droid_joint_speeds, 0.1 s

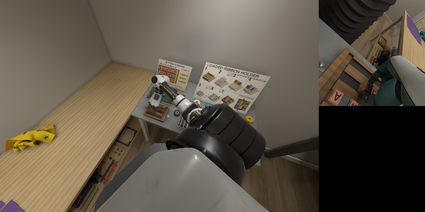R joints 14 32 82 69 -106 -112, 382 -349 53, 13 5 -99, -38 92 0, 7, tips 16 31 124, 16 61 125, 7 45 63, -10 43 56, -22 42 51. Torso joints 446. Base. Head -44 55. Camera 42 -55 737, 41 -40 -82, -70 -71 0

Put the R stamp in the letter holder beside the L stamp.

[0.02, -0.04, -0.09, -0.05, 0.04, -0.05, 1.00, 0.000, 0.000, 0.000, 0.000, 0.000, 0.000, 0.000, 0.000, 0.000, 0.000, 0.000, 0.000, 0.000, 0.000, 0.000, 0.000, 0.000, 0.000, 0.00, 0.00, 0.00]
